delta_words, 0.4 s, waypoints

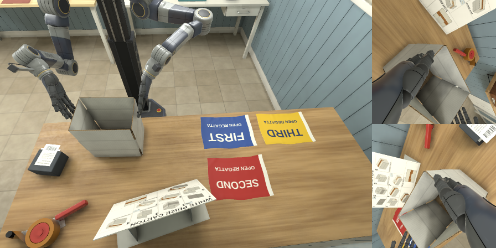R -457 596 506, 97 15 -22, -24 82 -52, 30, tips 55 104 74, 27 144 97, 4 153 102, -17 142 101, -40 122 85. L -245 598 519, -94 15 -32, -29 -83 48, 30, tips 56 -104 74, 27 -143 97, 4 -154 102, -18 -145 97, -40 -124 84. Base. Camera 1745, 3 84 54, 100 -3 0

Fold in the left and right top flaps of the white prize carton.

R right 29 up 1 near 7 tipaway 6 ccw 2 tipleft 2 close 1t501500500i500499499m500500500r499503496l500500500 L left 27 up 1 near 11 tipaway 6 cw 2 tipright 1 close 1t500500500i500501501m500501501r500500500l501501501 B500500500
